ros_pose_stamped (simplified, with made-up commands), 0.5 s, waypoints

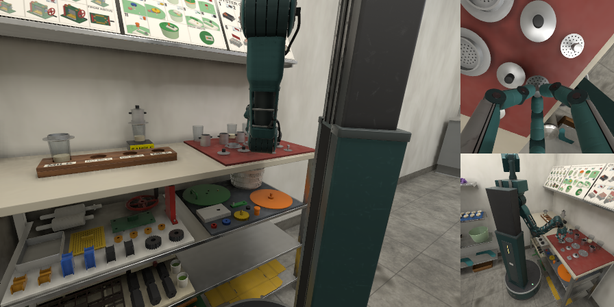R 139 -420 72, 0 0 -100, -71 71 0, 7, tips 0 -12 152, 11 6 152, -10 6 152. Base. Camera 34 527 266, 21 -94 -26, -97 -22 3
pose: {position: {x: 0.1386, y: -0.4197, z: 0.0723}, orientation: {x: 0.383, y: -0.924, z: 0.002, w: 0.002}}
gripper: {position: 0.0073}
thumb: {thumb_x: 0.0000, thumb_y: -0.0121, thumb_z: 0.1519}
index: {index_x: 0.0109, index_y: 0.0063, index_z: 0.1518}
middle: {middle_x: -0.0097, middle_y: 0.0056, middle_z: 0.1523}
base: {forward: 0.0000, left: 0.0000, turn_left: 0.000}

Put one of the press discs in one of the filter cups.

pose: {position: {x: 0.3186, y: -0.4741, z: 0.1185}, orientation: {x: 0.438, y: -0.899, z: 0.001, w: 0.001}}
gripper: {position: 0.0000}
thumb: {thumb_x: 0.0000, thumb_y: -0.0032, thumb_z: 0.1470}
index: {index_x: -0.0022, index_y: -0.0012, index_z: 0.1438}
middle: {middle_x: 0.0034, middle_y: -0.0019, middle_z: 0.1441}
